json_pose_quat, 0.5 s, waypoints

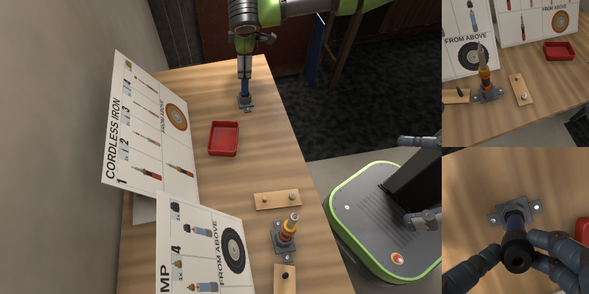R 423 -575 143, 1 0 -100, 59 81 1, 21, tips 0 -19 145, 12 19 147, -12 18 146. L 458 -58 289, 55 -61 -57, -75 -66 0, 126, tips 0 75 145, 12 -74 147, -12 -74 147. Camera 786 -54 682, -23 -50 -84, -84 53 -9
{"right": {"position": [0.423, -0.575, 0.143], "rotation": [0.007, 0.311, 0.950, 0.004], "gripper": 0.021, "thumb": [0.000, -0.019, 0.145], "index": [0.012, 0.019, 0.147], "middle": [-0.012, 0.018, 0.146]}, "left": {"position": [0.458, -0.058, 0.289], "rotation": [0.189, 0.809, -0.363, 0.422], "gripper": 0.126, "thumb": [0.000, 0.075, 0.145], "index": [0.012, -0.074, 0.147], "middle": [-0.012, -0.074, 0.147]}}

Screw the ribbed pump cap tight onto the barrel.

{"right": {"position": [0.422, -0.573, 0.142], "rotation": [0.003, 0.819, 0.574, -0.002], "gripper": 0.006, "thumb": [0.000, -0.005, 0.139], "index": [0.012, 0.006, 0.142], "middle": [-0.012, 0.007, 0.142]}}
